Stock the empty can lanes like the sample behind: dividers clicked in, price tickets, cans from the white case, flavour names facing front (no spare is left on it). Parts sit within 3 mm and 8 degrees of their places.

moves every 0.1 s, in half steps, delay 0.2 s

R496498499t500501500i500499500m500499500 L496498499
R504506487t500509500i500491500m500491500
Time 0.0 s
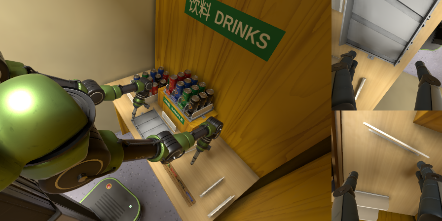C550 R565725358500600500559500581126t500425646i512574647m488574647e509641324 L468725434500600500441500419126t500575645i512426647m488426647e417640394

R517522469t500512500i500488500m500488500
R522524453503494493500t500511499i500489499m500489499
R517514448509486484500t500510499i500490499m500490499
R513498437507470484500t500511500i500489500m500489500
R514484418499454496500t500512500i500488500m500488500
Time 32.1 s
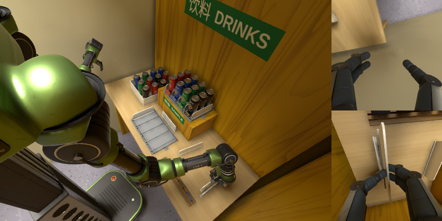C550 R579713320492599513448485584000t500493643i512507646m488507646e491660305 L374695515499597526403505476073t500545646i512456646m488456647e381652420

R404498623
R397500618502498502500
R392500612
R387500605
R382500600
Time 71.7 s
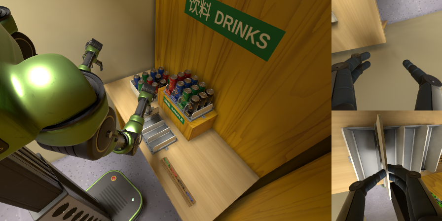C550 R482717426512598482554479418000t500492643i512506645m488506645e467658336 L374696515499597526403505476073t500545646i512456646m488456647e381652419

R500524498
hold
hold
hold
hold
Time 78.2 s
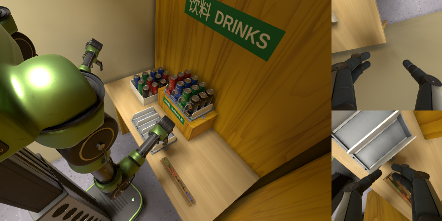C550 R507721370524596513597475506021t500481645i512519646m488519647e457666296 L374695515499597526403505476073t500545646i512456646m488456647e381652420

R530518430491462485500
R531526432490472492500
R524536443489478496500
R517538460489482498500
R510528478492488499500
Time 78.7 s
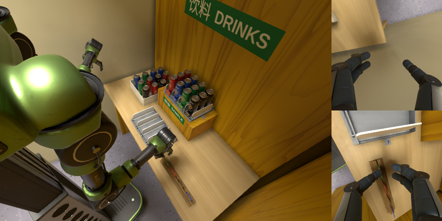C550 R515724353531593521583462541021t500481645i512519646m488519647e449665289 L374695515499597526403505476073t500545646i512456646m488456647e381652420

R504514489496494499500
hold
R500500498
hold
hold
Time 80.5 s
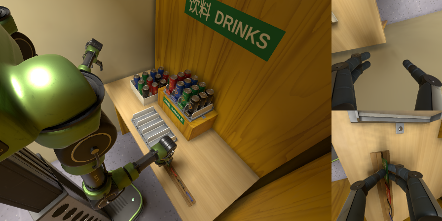C550 R517737348531593520578463550001t500491646i512509647m488508648e449666290 L374695515499597526403505476073t500545646i512456646m488456647e381652420

Rt500517491i500488493m500486493
Ri500488494
Rt500515493
Rm500486494
hold
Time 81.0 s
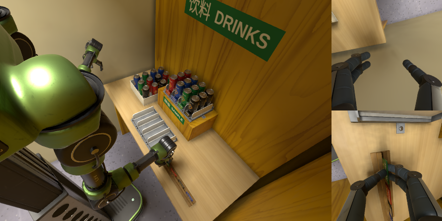C550 R517737348530593520578463550000t500493644i512507646m488507646e449666290 L374696515499597526403505476073t500545646i512456646m488456647e381652420

hold
R500476498500500498500
R500450498502500498500
R500422498505500493500
R498412500508500490500
R487420506510500490500
R477436520510500490500
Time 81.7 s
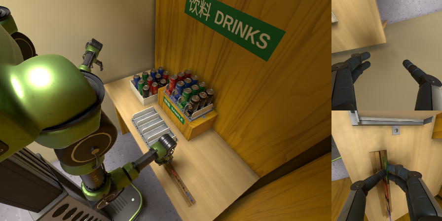C550 R517730349532592521578462550000t500492645i512507646m488507647e448665289 L374696515499597526403505476073t500545646i512456646m488456647e381652420

R458460540508500497500
R444480563506500501500
R425494584505498505500
R412498601504498510500
R400500611502498512500
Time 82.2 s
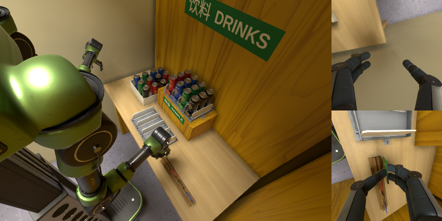C550 R511718355537589526576455547000t500492645i512507646m488507647e446665285 L374695515499597526403505476073t500545646i512456646m488456647e381652420

R396498614500498514500
R399500609498498514500
R408500601497498515500
R425506582494500513500
R442516565492500512500
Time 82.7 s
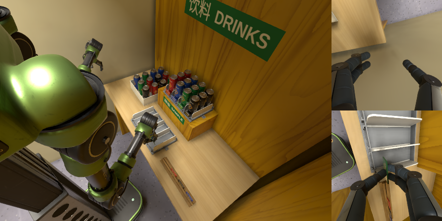C550 R491718378530591527578460548000t500492645i512507646m488507646e455666291 L374695515499597526403505476073t500545646i512456646m488456647e381652420

R463536541488500510500
R480554524485500507500
R490560510485500507500
R496554503487500504500
R500536498
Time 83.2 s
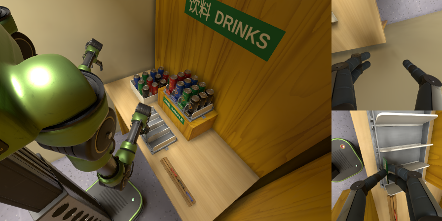C550 R479723391523595520581470550000t500492645i512507646m488507646e460666305 L374696515499597526403505476073t500545646i512456646m488456647e381652420

hold
hold
hold
hold
hold
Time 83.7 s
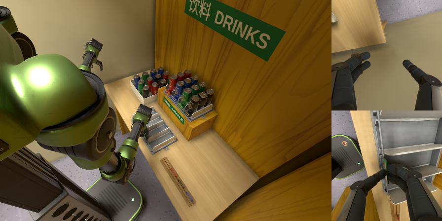C550 R478731392521597514581475552000t500492645i512507646m488507646e461666309 L374696515499597526403505476073t500545646i512456646m488456647e381652419

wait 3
R500500498496496503500
R500502498495494505500
R500506498
R502510498
R501516496
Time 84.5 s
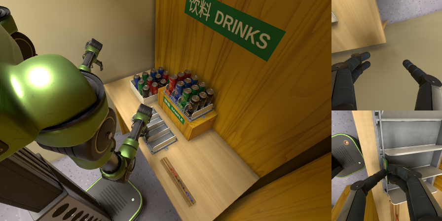C550 R478731392519597513581477554000t500492645i512507646m488507646e461666310 L374695515499597526403505476073t500545646i512456646m488456647e381652420

R501520496
R499522496
R500522498t500514494i500488494m500486493
R500518498
R500512500
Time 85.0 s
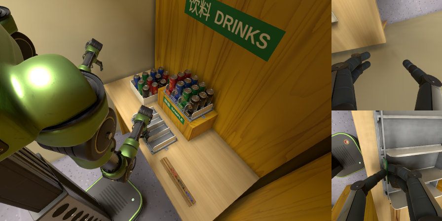C550 R478735391519597512581478555000t500492645i512507646m488507646e461665311 L374695515499597526403505476073t500545646i512456646m488456647e381652420

R500506498
hold
hold
R500500498t500511495i500491496m500490495
R500502498t500504499i500497499m500496499
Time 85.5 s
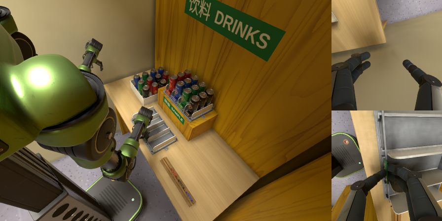C550 R478737392519597512581478555000t500492645i512507646m488506646e462665311 L374696515499597526403505476073t500545646i512456646m488456647e381652420

R500500498t500499500i500501500m500501500
Rt500498500i500502500m500502500
R500496498t500497500i500503500m500503500
R500492498t500496500i500504500m500504500
R502474498502500500500t500490500i500509500m500510500
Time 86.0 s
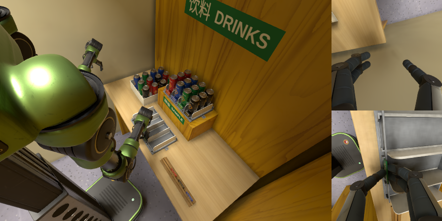C550 R478737392519597512581478555002t500490645i512509646m488509647e462665311 L374696515499597526403505476073t500545646i512456646m488456647e381652420

R501456494506500499500
R508442486510500498500t500494500
R517438473513500496500
R538444451517502493500
R556454425516502489500
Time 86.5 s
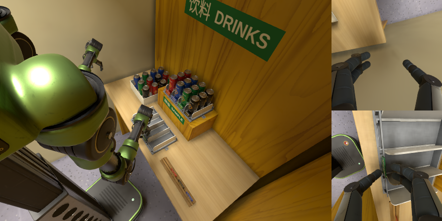C550 R479730391519597516580475554021t500480645i512518646m488518647e461666309 L374696515499597526403505476073t500545646i512456646m488456647e381652420

R576468401514502487500
R589480385510502486500
R598490375505502485500
R601498370502502486500
R603500370498502488500
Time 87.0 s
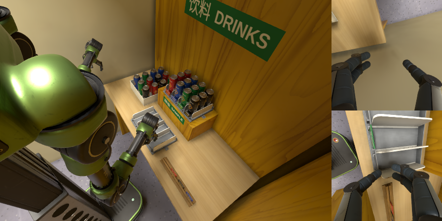C550 R493722374527593526579464550022t500480645i512519646m488519647e456666292 L374695515499597526403505476073t500545646i512456646m488456647e381652420

R601502372496504490500
R598506377495504493500
R591512384
R580520401493502497500
R569528417492502501500
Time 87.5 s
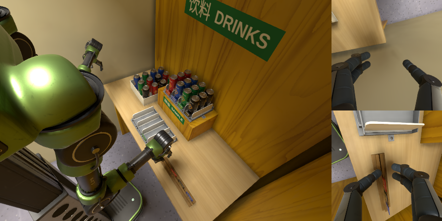C550 R515722347533591525577459549022t500480645i512519646m488519647e445664286 L374696515499597526403505476073t500545646i512456646m488456647e381652420

R548536441493500505500
R532540462493500507500
R517530479
hold
hold
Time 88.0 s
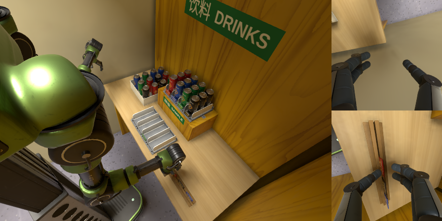C550 R526729333531593521578463550022t500480645i512519646m488519647e445665292 L374695515499597526403505476073t500545646i512456646m488456647e381652420

hold
hold
hold
hold
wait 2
R502510498t500505500i500495500m500495500
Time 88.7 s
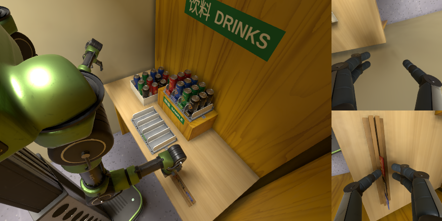C550 R527730332530593520578464550022t500480645i512519646m488519647e446665292 L374696515499597526403505476073t500545646i512456646m488456647e381652420

R502522498
R502532498t500505500m500495500
R502534498t500505500i500495500m500495500
R500530498t500505500i500495500m500495500
R500522498502502498500t500505500i500495500m500495500
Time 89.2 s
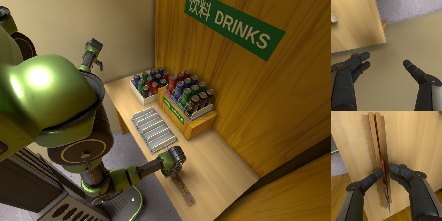C550 R527734332530593520578464550012t500485645i512514646m488514647e447665293 L374695515499597526403505476073t500545646i512456646m488456647e381652420

Rt500505500i500495500m500494500
R500506498t500505500i500495500m500494500
R500502498500500500500t500501500i500499500m500499500
Rt500506497i500495498m500494497
Rt500512494i500490495m500489494
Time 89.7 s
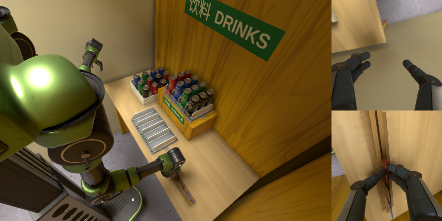C550 R527737332531593520578463550001t500491646i512509647m488509648e447665293 L374695515499597526403505476073t500545646i512456646m488456647e381652420

Rt500516491i500487493m500486493
Rt500515492
Ri500487494
Rm500486494
hold
R500486498
R500462498
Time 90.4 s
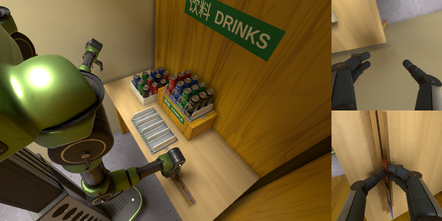C550 R527737332531593520579463550000t500493644i512508646m488508647e447666293 L374695515499597526403505476073t500545646i512456646m488456647e381652420

R495436505501500496500
R484420515505500493500
R465420533506500491500
R444430552508500490500
R424448574509500492500
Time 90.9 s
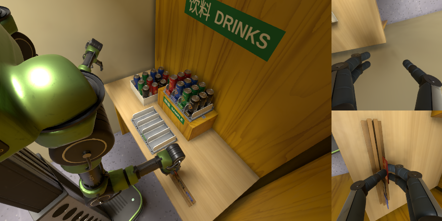C550 R526727334533592521578461549000t500493644i512508646m488507647e445665291 L374695515499597526403505476073t500545646i512456646m488456647e381652420

R405466596510498498500
R395482610509498503500
R393492618505498507500
R393498620504500510500
R394500624502500512500
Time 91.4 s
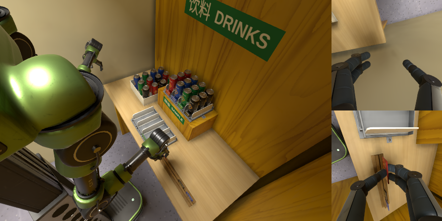C550 R508718353536589526576455547000t500493644i512508646m488507647e443664283 L374695515499597526403505476073t500545646i512456646m488456647e381652420

R396500626500498512500
R399500630498498513500
R401500631496498513500
R404500635492500512500
R409500638490500512500
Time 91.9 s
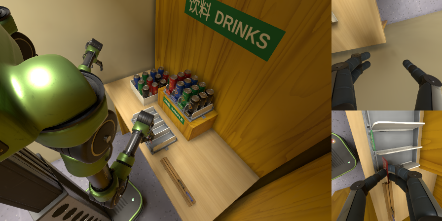C550 R486718380530592525579461548000t500493644i512507646m488507647e455666290 L374695515499597526403505476073t500545646i512456646m488456647e381652420

R411500642486500511500
R416506637485500509500
R423514629487498508500
R434528607
R449542582497500505500
